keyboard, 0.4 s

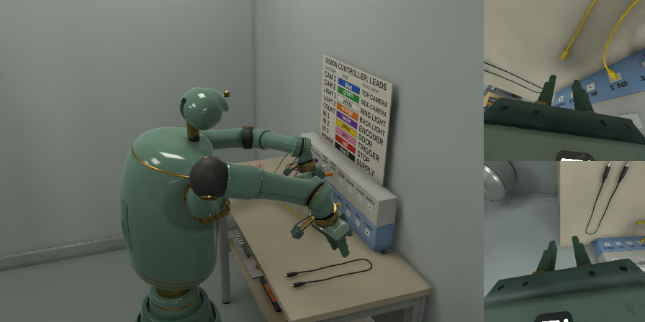R 242 750 1099, 37 91 22, -51 0 86, 31. L 254 854 1553, 30 91 -29, 68 1 73, 33. Base. Camera 1766, -1 40 91, 100 3 0

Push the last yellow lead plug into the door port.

L> a3 f63 s10 k1 e10 l1 x4
